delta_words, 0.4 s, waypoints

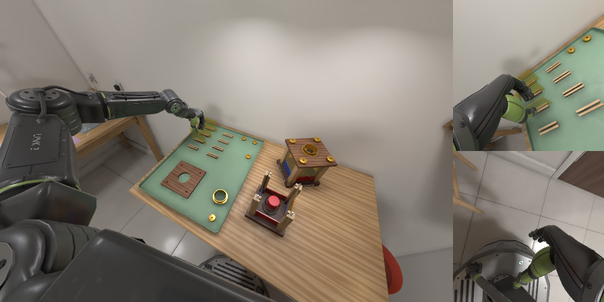R 268 978 -258, -37 77 52, 52 64 -57, 96, tips 15 -12 123, 21 106 124, 4 106 125, -13 107 122, -28 104 102. L -136 475 571, 0 100 -1, -46 -1 -89, 20, tips 15 -29 125, 23 -65 126, 7 -65 126, -10 -40 66, -22 -39 60. Base. Head 19 48. Camera 1423, 0 74 67, 100 0 0

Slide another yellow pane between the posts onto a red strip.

R right 0i500500500r500500500 L down 38 open 1t500500500i500500500m500500500r500500500l500500500 B500500500
